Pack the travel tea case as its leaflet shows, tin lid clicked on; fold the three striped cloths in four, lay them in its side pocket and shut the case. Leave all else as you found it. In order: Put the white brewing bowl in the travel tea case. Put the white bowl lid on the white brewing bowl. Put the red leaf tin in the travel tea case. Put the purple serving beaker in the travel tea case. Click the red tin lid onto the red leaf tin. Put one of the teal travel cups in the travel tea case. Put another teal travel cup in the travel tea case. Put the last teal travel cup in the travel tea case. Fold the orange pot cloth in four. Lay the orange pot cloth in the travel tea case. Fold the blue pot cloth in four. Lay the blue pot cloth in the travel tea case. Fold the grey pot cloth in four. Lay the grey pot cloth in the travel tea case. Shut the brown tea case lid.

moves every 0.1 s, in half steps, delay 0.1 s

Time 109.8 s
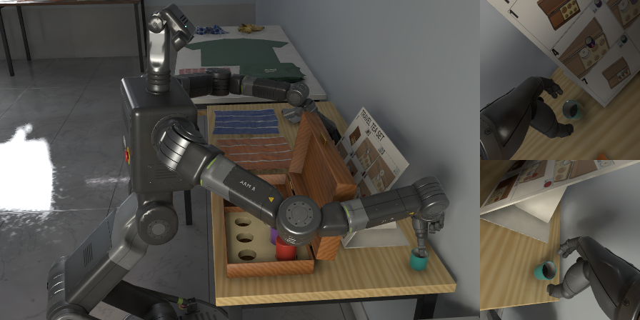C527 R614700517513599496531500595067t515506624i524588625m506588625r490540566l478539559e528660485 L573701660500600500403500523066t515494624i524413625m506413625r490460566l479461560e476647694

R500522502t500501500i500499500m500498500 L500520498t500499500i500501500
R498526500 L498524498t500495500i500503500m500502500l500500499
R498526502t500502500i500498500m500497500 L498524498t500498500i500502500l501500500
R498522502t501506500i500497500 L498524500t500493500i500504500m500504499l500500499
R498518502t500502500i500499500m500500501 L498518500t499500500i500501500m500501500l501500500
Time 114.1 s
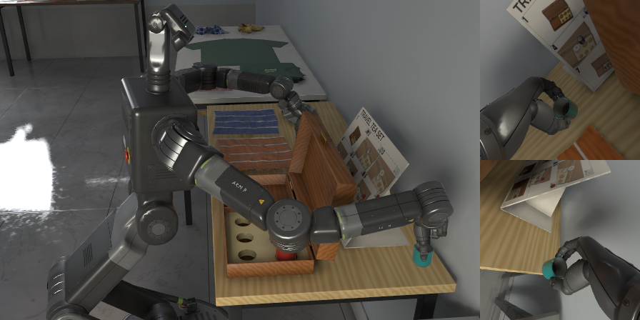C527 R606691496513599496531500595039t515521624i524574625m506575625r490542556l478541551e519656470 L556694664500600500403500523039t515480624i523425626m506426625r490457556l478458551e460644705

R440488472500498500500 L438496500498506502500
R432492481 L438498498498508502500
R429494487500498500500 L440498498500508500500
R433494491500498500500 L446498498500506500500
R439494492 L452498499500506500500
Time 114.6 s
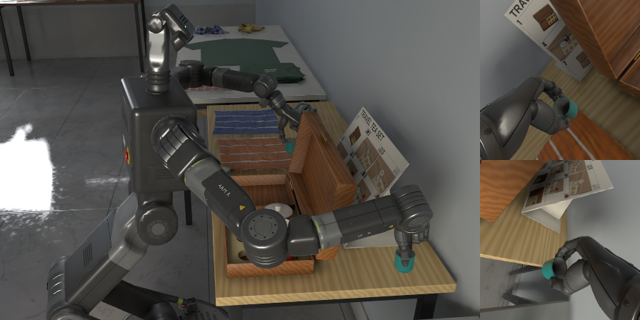C527 R591689490514599496530500595039t515521624i524574625m506575625r490542556l478541551e504652456 L541694664500600500404500529039t515480624i523425626m506426625r490457556l478458551e448643709

R453494493500498502500 L462498499
R468496496 L474498500
R484496499 L486500499
hold
hold
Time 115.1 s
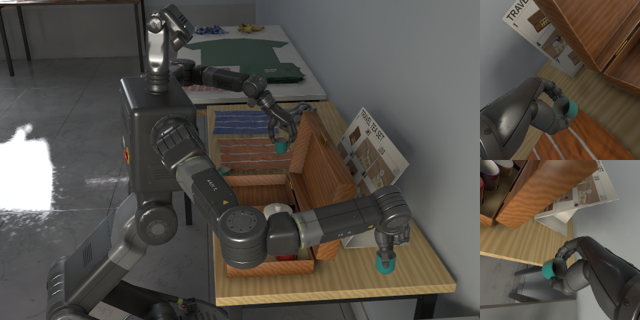C527 R582688489513599496529500596039t515521624i524574625m506575625r490542556l478541551e498647451 L534694663500600500405500531039t515480624i523425626m506426625r490457556l478458551e443643710

L498498502500502500500
hold
hold
hold
B496501497
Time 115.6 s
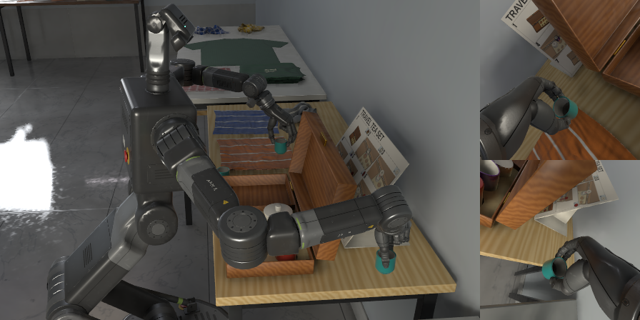C527 R583688489513599496529500596039t515521624i524574625m506575625r490542556l478541551e498647451 L534694663500600500405500532039t515480624i523425626m506426625r490457556l478458551e443643710

B485503487
Lt501481496i499512498 B470507472
R488492499 B456511459
B447514451
B443514448
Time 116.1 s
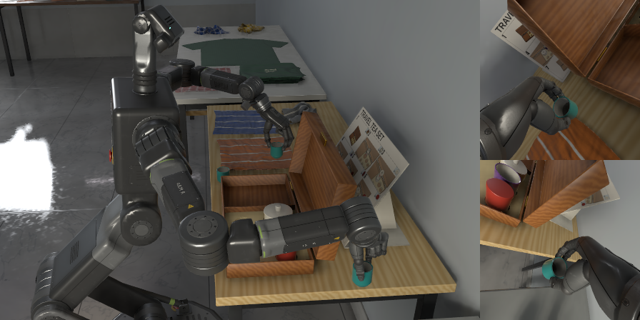C527 R556688473513599494539500592039t515521624i524574625m506575625r490542556l478541551e467646444 L525693651500600500409500542038t515480624i524425626m506426625r490457556l478458551e439642708

B445514449
B453512456
B465509467
B481505482
hold
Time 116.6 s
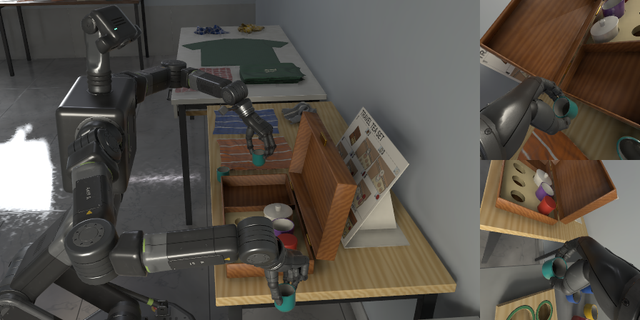C527 R517688457512599493551500586039t515521624i524574625m506575625r490542556l478541551e427647441 L512693638501600500416500554038t515480624i524425626m506426625r490457556l478458551e437643705

hold
hold
hold
hold
hold
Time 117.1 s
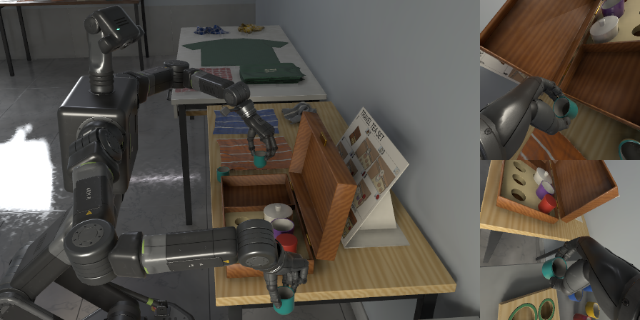C527 R519688457512599493551500586039t515521624i524574625m506575625r490542556l478541551e427647441 L514694638500600500416500554038t515480624i524425626m506426625r490457556l478458551e437643705

hold
Rt501519496m500491498r500501500
hold
hold
hold
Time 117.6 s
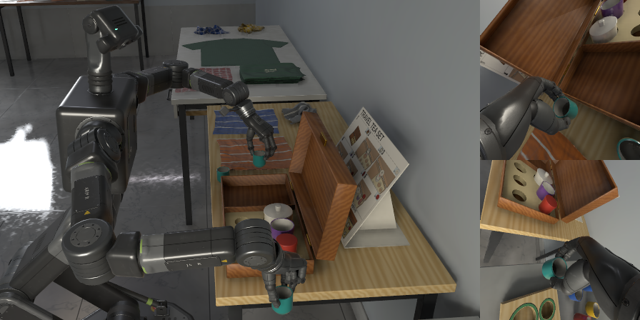C527 R518688457512599493551500586039t515521624i524574625m507575625r490543556l478541551e427647441 L513694638500600500416500554038t515480624i524425626m506426625r490457556l478458551e436643705

E505504
E518514
E530522
E529521
hold
hold
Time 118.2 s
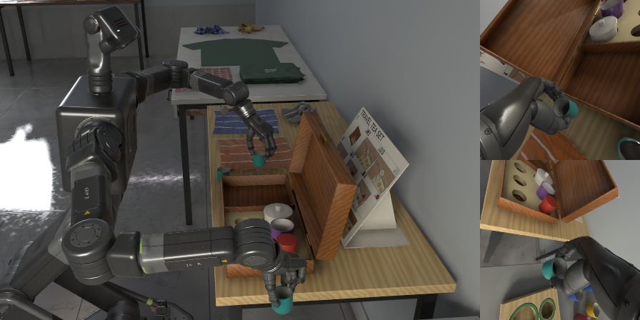C527 R518688457512599493551500586039t515521624i524574625m507575625r490543556l478541551e427647441 L513694638500600500416500554038t515480624i524425626m506426625r490457556l478458551e436643705

hold
hold
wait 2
R494498513 L496498489
R491498528 L493498473500502500500
R487500545500502500500 L489498453500504500500
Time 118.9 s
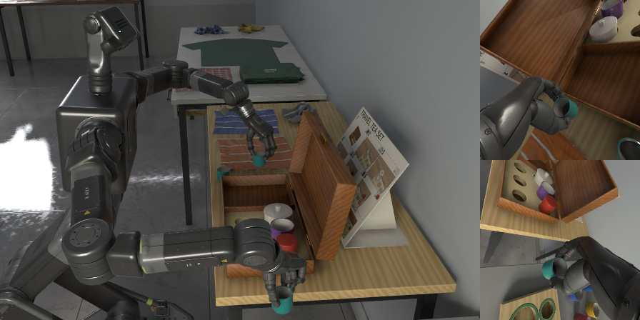C527 R518689458512599493551500586039t515521624i524574625m507575625r490543556l478541551e426646441 L513694636500600500416500554038t515480624i524425626m506426625r490457556l478458551e438643705

R485500556 L486498442500504500500
R482500563500504500500 L485496434500504500500
R482500565 L482496432500504500500
R482500565 L483496434500504500500
R482502563500502500500 L483498434500504500500
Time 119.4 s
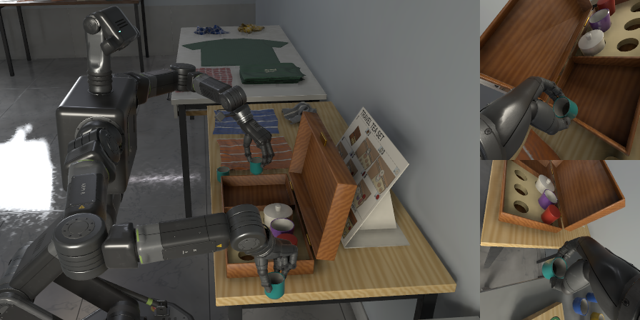C527 R514689472511599492553500585039t515521624i524574625m507575625r490543556l478541551e423642440 L510693621500600500418500557038t515480624i524425626m506426625r490457556l478458551e446645699

R482500563500504500500 L484498432498506500500e543504469
R482500563 L485498434
R482500565502502500500 L485496434500504498500
R482500565502502500500t503519495 L485498434500504498500
R482500565500504500500 L485498434500506500500
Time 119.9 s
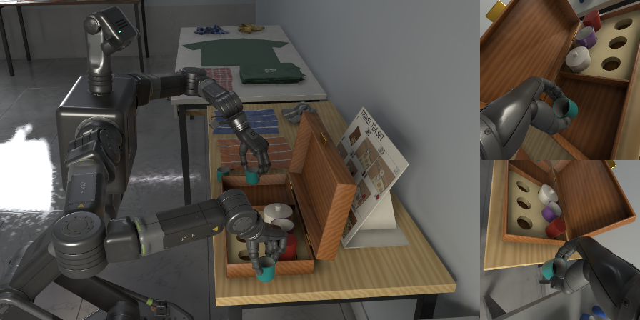C527 R510690488511599492555500583039t515521624i524574625m507575625r490543556l478541551e423643440 L506693604500600500420500560038t515480624i524425626m506426625r490457556l478458551e457647691

R482500565 L483498434
R482500565500502498500 L483498434500504500500
R482502565502502500500 L483498434500504500500
R480500565502504500500 L485498436500504500500e539502449
R480500565 L485496434498504500500e538500446
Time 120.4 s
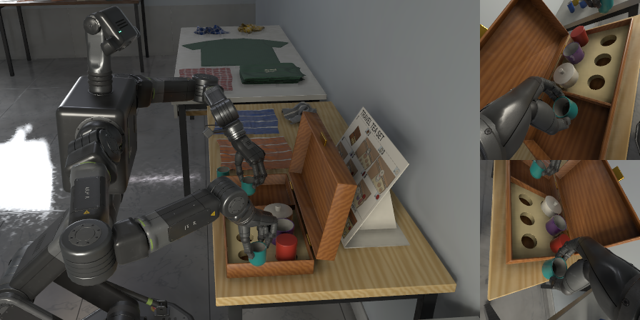C527 R506691504511599492557500582038t516521624i524575625m507575625r490543556l478541551e427649441 L502693587500600500422500563038t515480624i524425626m506426625r490457556l478458551e468649678

R482500563 L485496434500504498500e534504446
R482502563500502500500 L483498436500504498500e531504443
R482510561 L485502436500504500500t503481496i498512497
R484520554 L486510442498504500500
R488530543 L491522453
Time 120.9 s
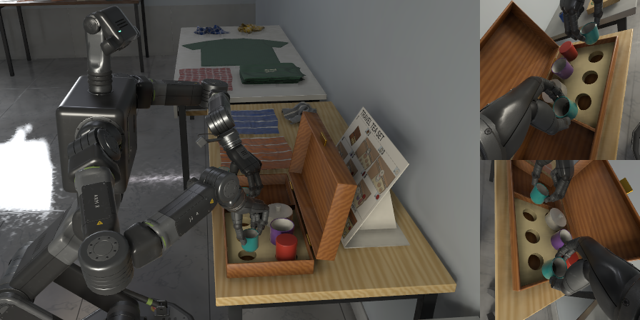C527 R502693519511599492559500581038t516521624i524575625m507575625r490543556l478541551e433659446 L499694570500600500424500565038t515480624i524426625m506426625r490457556l478458551e475651664

R491534528 L491532467
R493532516 L495530485500500500500
R495524507 L497524496
L498512502
R498502500t501519496 L498504502
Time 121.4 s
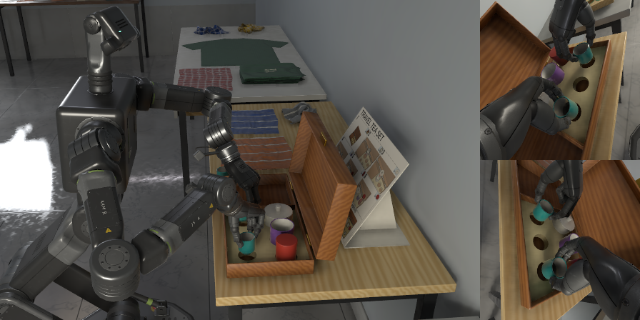C527 R500701524511599492559500581038t516521624i524575625m507575625r490543556l478541551e434663447 L498701564500600500425500566039t516480624i523426625m506427625r490457556l478458551e476655660

Lt500481496
hold
hold
R498500502 L498500502
R498502502 L498502502
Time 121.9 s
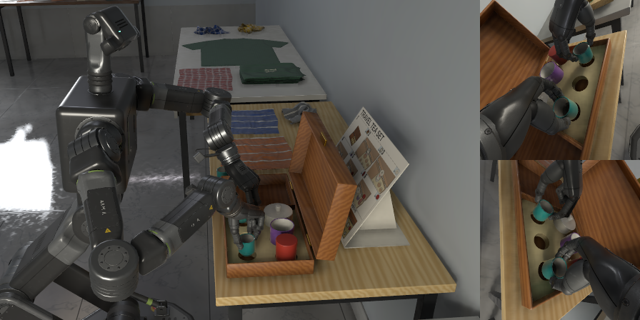C527 R500701523511599492559500581039t515521624i524574625m507575625r490543556l478541551e433663447 L498701564500600500425500566039t515480624i523426625m506427625r490457556l478458551e476655660

R498506502 L500506502
R500506502 L500506502
R498508502 L498508502
R498506502 L498508502
R498506502 L498508502
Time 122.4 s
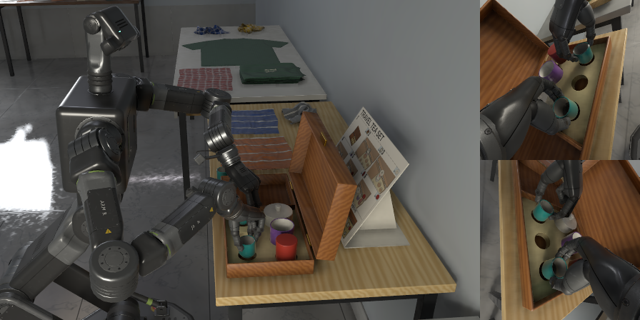C527 R500703523511599492559500581039t515521624i524574625m507575625r490543556l478541551e433664448 L498703564500600500425500566039t515480624i523426625m506427625r490457556l478458551e475657660

R498506502 L498506500
R498508500 L498506500
R498508500 L498508500
R498506500 L498508502
R498506502 L498506502
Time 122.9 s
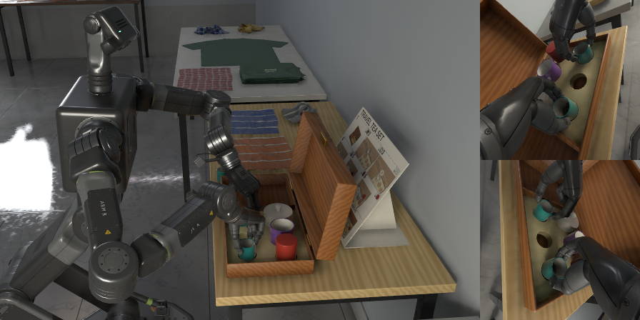C527 R500705523511599492559500581039t515521624i524574625m507575625r490543556l478541551e433665448 L498705564500600500425500566039t515480624i523426625m506427625r490457556l478458551e475658660

R498506502 L498506502
R498508502 L498508502
R498508502 L498508502
R498506502 L498506502
R498506500 L498506500
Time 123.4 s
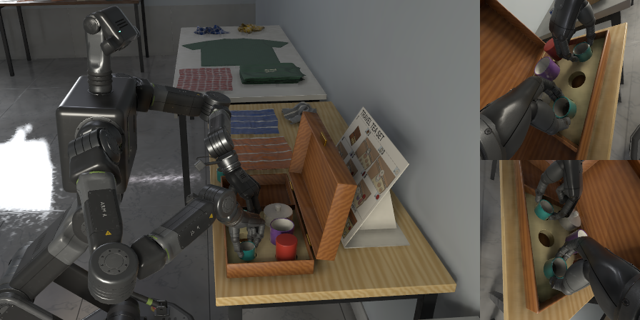C527 R500708524511599492559500581039t515521624i524574625m507575625r490543556l478541551e432666448 L498708564500600500425500566039t515480624i523426625m506427625r490457556l478458551e474660660

R498506500 L498506500
R498506500498502500500 L498506500
R498496500500500500500 L498498502
R498496500500500500500
hold
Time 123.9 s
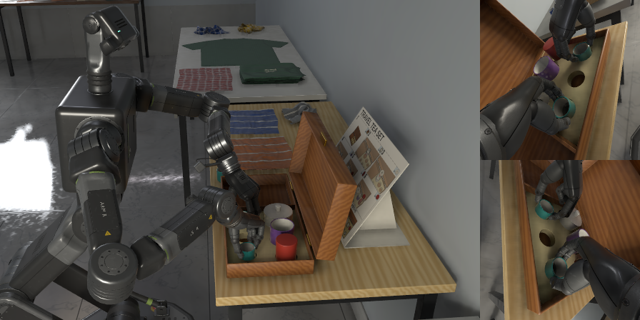C527 R500708523511599492559499581039t515521624i524574625m507575625r490543556l478541551e432666448 L498708564500600500425500566038t514480624i523426625m506427625r490457556l478458551e474660660

hold
hold
hold
Rt501511498i499494499m500495499 Lt501489498i500506499m500504499
R498498502498500500500t500501500i500499500m500499500 Lt500499500i500501500m500501500
Rt500499500i500501500m500501500 Lt500501500i500499500m500499500
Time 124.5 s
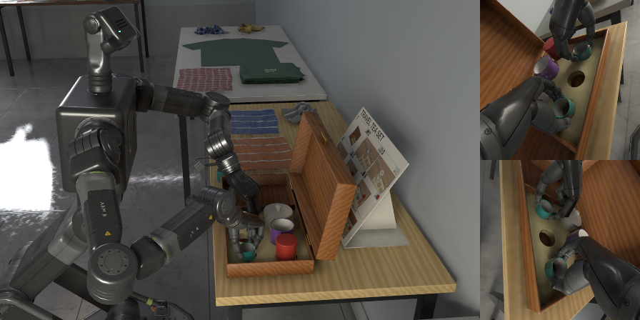C527 R500708523511599492559500581040t514520624i524575625m507575625r490543556l478541551e432666448 L498708564500600500425500566040t514481624i524425625m506426625r490457556l478458551e474660660

Rt500499500i500502500m500502500 Lt500501500i499498500m500498500
Rt500499500i500502500m500502500 Lt500502500i500498500m500498500
Rt500498500i500503500m500503500 Lt500502500i500498500m500497500
Rt501493500i500506500m500505500r500498502l500499502 Lt500507500i500494500m500494500r500501502l500501501
Ri500504500r500499504l501498505 Lt500505500i500496500r500502506l501503503
Rm500502500l500499504 Lr500502505l500502504
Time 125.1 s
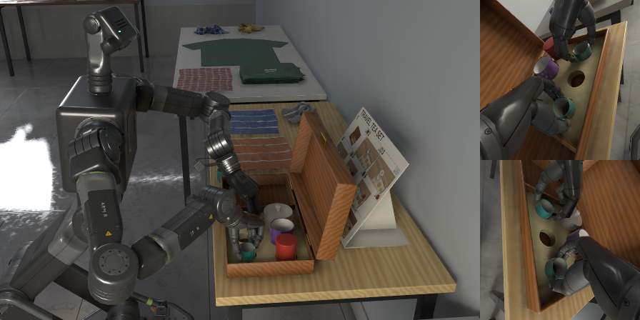C527 R500708523511599491559500581053t515514624i524581625m507581625r490541558l478540553e432666448 L498708564500600500425500566053t514487625i523419625m506420625r490458558l478459552e474660660

Rt500499500i499500500r500499506l501499506 Lt501501500m501499500r500503505l501502506
Lr500502504
Rr500499505l501499504 Ll501500504
Rr500500502l500500502 Lr500500502l500500502
Rr500500502 Ll500500502
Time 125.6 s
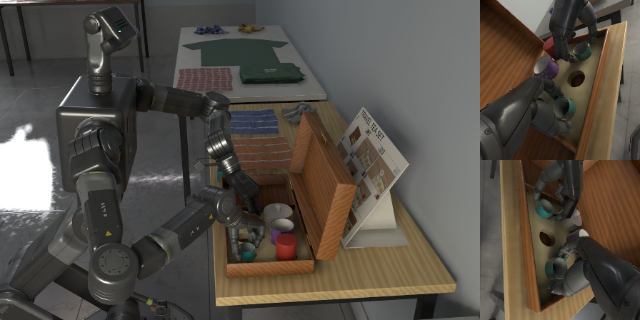C527 R500708523511599491559500581054t515512624i523581625m507581625r490540566l478539560e432666448 L498708564500600500425500566054t515488625i523419625m507419625r490461565l479461559e474660660

Lr500499501
Lr500499501
Lr500499501
hold
R498500502
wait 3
R498490502 L498480500
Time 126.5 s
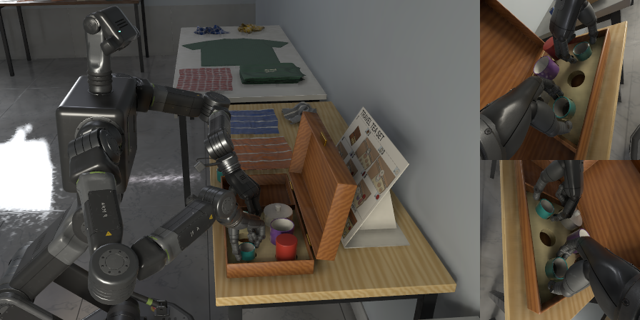C527 R500709524511599491559500581054t515512624i523581625m507581625r490540566l478539560e432666448 L498708564500600500425500566054t515488625i523419625m507419625r490460566l479461560e474660660

R498482502 L498462502
R500472500 L497442507
R498468500 L493440518500498500500i500499500m500499500
R498464502 L491448538500494500500
R498464502 L490470561500488500500t500501500
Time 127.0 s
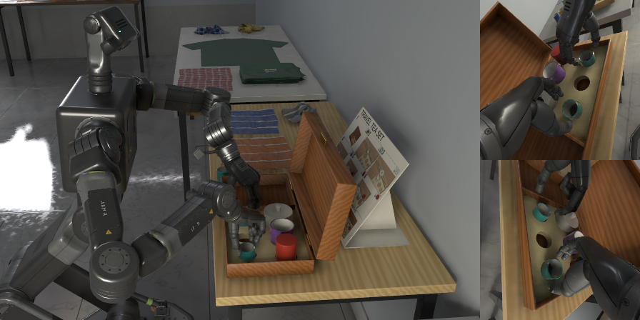C527 R500703523511599492559500581054t515512624i523581625m507581625r490540566l478539560e434664448 L498697567500600500424500565055t515488625i523418625m507418625r490460566l479461560e475654663

R498464498 L487486578500484500500i500499500e472486563
R499466496 L484494585500484500500t500502500i500499500m500499500
R498468492 L485498587500484500500i500499500
R498472490502502502500 L484500585500486502500i500498500m500498500
R499472486502504502500 L484498585500486502500
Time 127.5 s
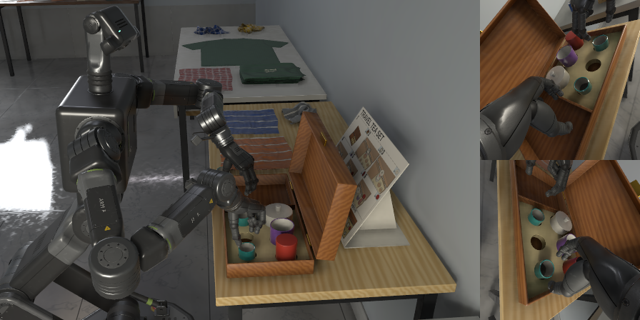C527 R500695522511599492560500580054t515512624i523581625m507581625r490540566l478539560e434661447 L494695587500600499416500554058t515490625i523417625m507417625r490460566l479461560e465652680

R500476482503506504500 L485496587502484500500t500501500
R502478477503508505500 L485498589502484500500
R503482473505510505500 L485498587500484500500t500502500i500499500m500499500e433482564
R502484471505508505500 L485498587500484500500e429478563
R500484469503508505500 L485498587500484500500i500498500m500498500
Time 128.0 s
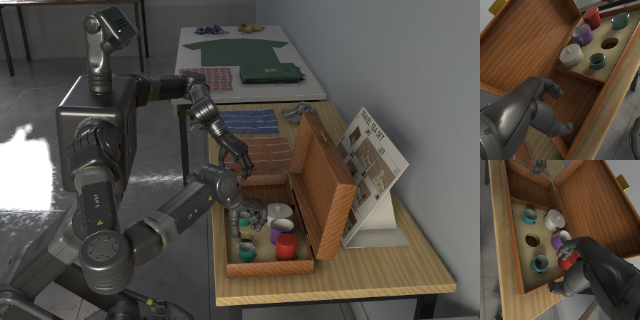C527 R501690516507600495565500576054t515512624i523581625m507581625r490540566l478539560e431655444 L491695609501600500409501542061t515491625i523415625m507415625r490460566l479461560e449649697

R502484469503508504500 L485498587500484502500t500501500i500499500
R502484469505508503500 L484498585500486502500t500501500i500499500
R502484469505508505500 L484500583500484500500i500499500
R502484467505508505500 L482506581500486500500t500501500
R502486471503508504500 L475516568502490500500
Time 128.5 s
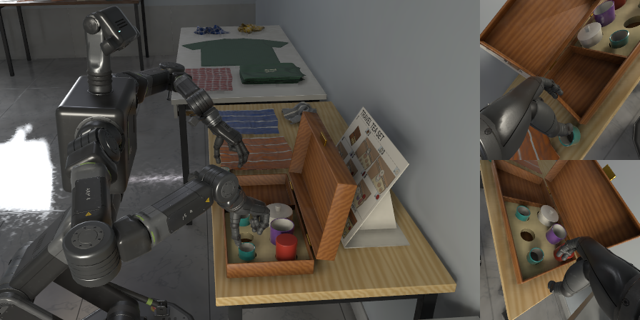C527 R501686508502600498570499572054t515512624i523581625m507581625r490540566l478539560e426647441 L487695630500600500405500530063t515492625i524414625m507414625r490460566l479461560e428644709

R503488475503506504500 L471522551
R502490481503504504500 L472524532
R501494485 L480518522
R501496494500502502500 L490510510
hold
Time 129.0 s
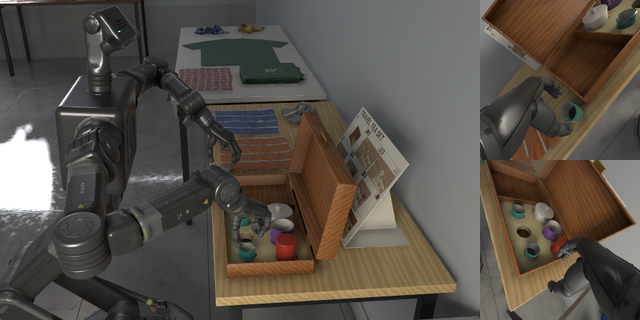C527 R501685504500600500572500569054t515512624i523581625m507581625r490540566l478539560e423642440 L481700638500600501404500528064t515493625i524414625m507414625r490460566l479461560e416642712

L500500500
hold
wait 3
R502500500 L504500501
hold
hold
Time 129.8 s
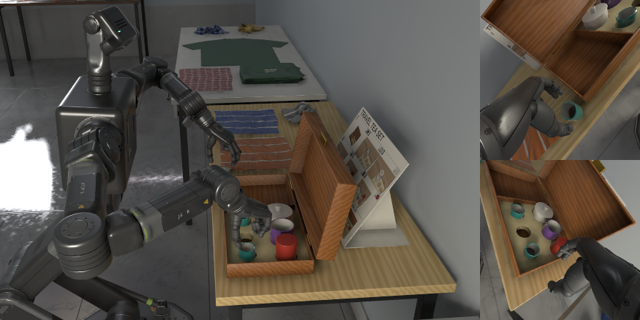C527 R502685504500600500573500569054t515512624i523581625m507581625r490540566l478539560e424643440 L481700638500600501404500528064t515493625i524414625m507414625r490460566l479461560e416642712

L500500500
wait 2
L500504500
L500510500
L500518502t500499500i500501500
L500522502m500501500
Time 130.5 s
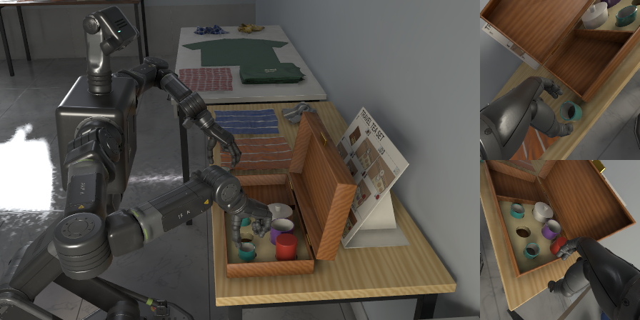C527 R502685504500600500573500569054t515512624i523581625m507581625r490540566l478539560e424643440 L481702638500600501404500528064t515492625i524414625m507414625r490460566l479461560e416642712

L500526500t500496500i500503500m500502500
L500526500t500499500i500501500m500501500
L500522500t500495500i500503500m500503500l500500499
L500520500t500501500i500499500m499500500l501500500
L500514500i500499500
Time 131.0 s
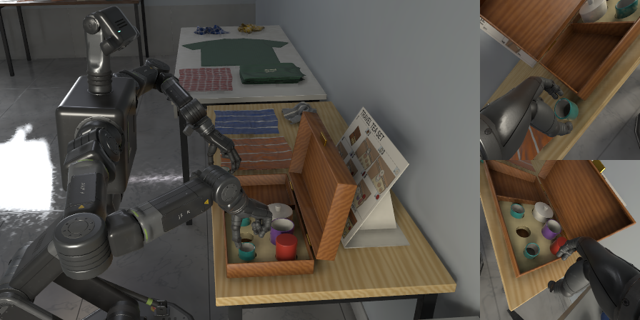C527 R502685504500600500573500569054t515512624i523581625m507581625r490540566l478539560e424643440 L481708638500600501404500528057t515489625i523416625m507416625r490460566l479461559e417645711

L500510502i500499500m500499500
hold
L500502500
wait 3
Lt500495500i500506500m500505500
Lt500489500i500511500m500511500
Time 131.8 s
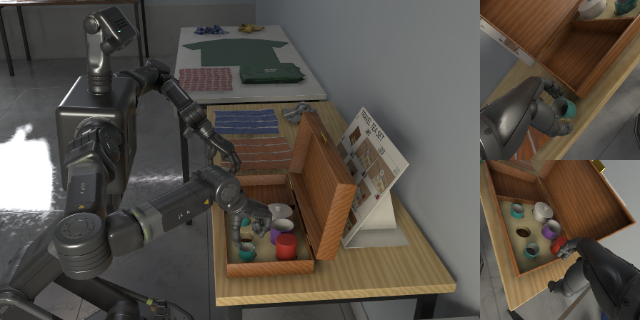C527 R502685504500600500573500569054t515512624i523581625m507581625r490540566l478539560e424643440 L481710638500600501404500528060t515491625i523415625m506416625r490460566l479461560e417645711

Lt500489500i500512500m500512500
Lt500500499i500501500m500501500
Lt501495499i500502500m500502500r500500499l500500499
Lt501487498i500505499m500505499r500500497l500500498
Lt502479496i499511498m499510497l500500497
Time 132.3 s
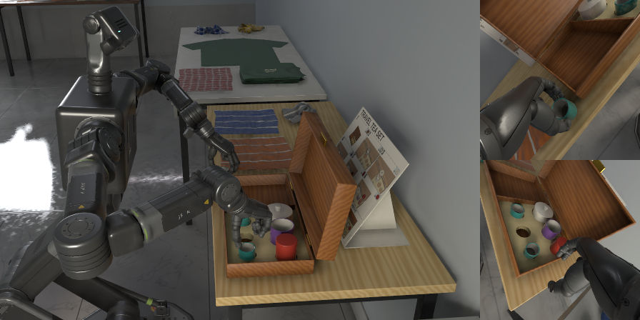C527 R502685504500600500573500569054t515512624i523581625m507581625r490540566l478539560e424643440 L481710638500600501404500528042t515482624i524425625m506424625r490460565l479461559e417645711

Lt501482496r500500497
Lt501481496i499511498m500511497r500500497l501500497
hold
Lr500500497l501499498
Lr499500497l500500498
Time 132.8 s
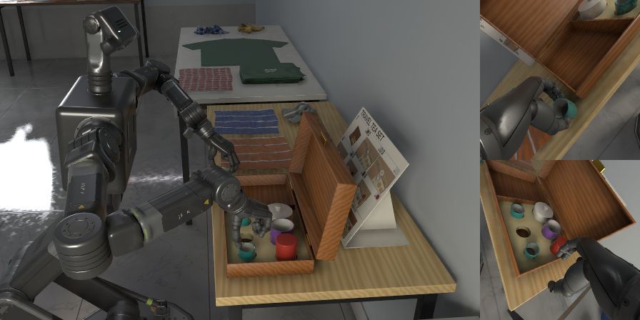C527 R502685504500600500573500569054t515512624i523581625m507581625r490540566l478539560e424643440 L481710638500600501404500528038t515480624i524427625m506426625r491460561l480461555e417645711

hold
Lr500499498l500500498
hold
hold
L502484502498502500500r499499499l500499499
L505466503498506500500
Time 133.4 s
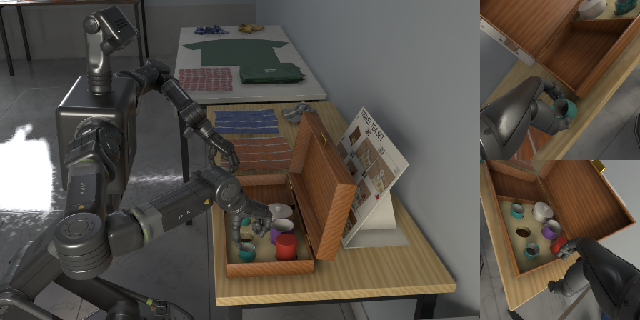C527 R502685504500600500573500569054t515512624i523581625m507581625r490540566l478539560e424643440 L481709638500600500404500529038t515480624i524427625m506426625r490459557l479460552e417645711

L509446502500508500500
L510436498500510500500r500499499l500499499
L511440485500512500500
R500500500 L513452471500514500500e531490494
L515470452500514500500
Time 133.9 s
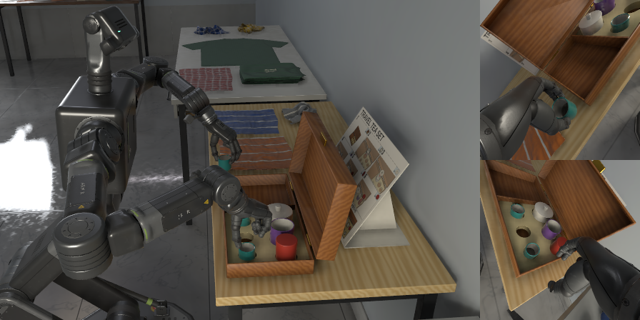C527 R502685504500600500573500569054t515512624i523581625m507581625r490540566l478539560e424643440 L484696636500600500407500537038t515480624i524427625m506426625r490458556l478459551e419641711

L518484437500512500500
L518494427498512502500
L520494425498512500500
L520494425500512500500
L518494425500512498500
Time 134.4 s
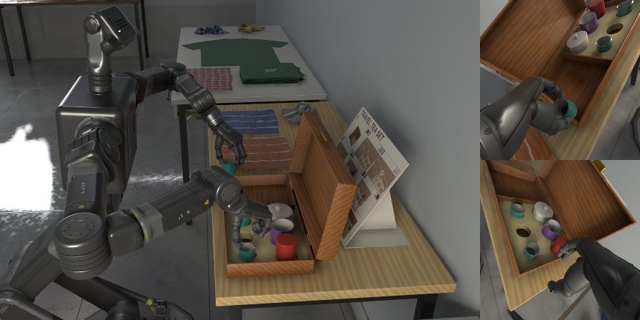C527 R502685503500600500573500569054t515512624i523581625m507581625r490540566l478539560e423643440 L488693618500600500412500547038t515480624i524427625m506426625r490458556l478459551e438646704

L518496427500512500500e577510454
L518496425500514500500
L518496425500514500500
L518494427500512498500
L516494427500512498500
